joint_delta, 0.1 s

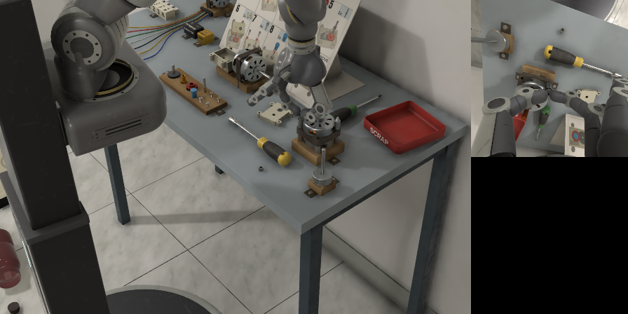R joints 33 44 36 122 -61 37 -80, 504 -9 102, 0 0 -100, -39 92 0, 3, tips 0 -15 158, 30 118 163, 0 11 160, -30 113 166. Torso joints 858. Camera -217 -1133 1046, 34 70 -62, 88 -47 -4

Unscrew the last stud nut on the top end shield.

R481493476498536484644505t500497500i500500500m500503500r500501499
